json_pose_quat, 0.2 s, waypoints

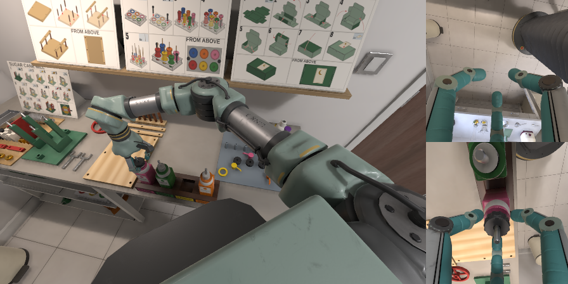R 513 83 179, 0 0 -100, -28 96 0, 48, tips 0 -31 147, 27 16 146, -28 16 147. L 269 426 584, 0 0 -100, 5 -100 0, 40, tips 0 28 146, 24 -14 146, -24 -14 146. Head -25 50. Camera 95 -30 691, 58 -28 -77, -43 -90 0
{"right": {"position": [0.513, 0.083, 0.179], "rotation": [0.000, 0.140, -0.990, -0.002], "gripper": 0.048, "thumb": [0.000, -0.031, 0.147], "index": [0.027, 0.016, 0.146], "middle": [-0.028, 0.016, 0.147]}, "left": {"position": [0.269, 0.426, 0.584], "rotation": [0.001, -1.000, -0.024, 0.001], "gripper": 0.040, "thumb": [0.000, 0.028, 0.146], "index": [0.024, -0.014, 0.146], "middle": [-0.024, -0.014, 0.146]}, "head": [-0.443, 0.873]}

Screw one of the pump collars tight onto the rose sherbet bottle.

{"right": {"rotation": [0.001, 0.423, -0.906, -0.001], "thumb": [0.000, -0.032, 0.147], "index": [0.028, 0.016, 0.146]}}
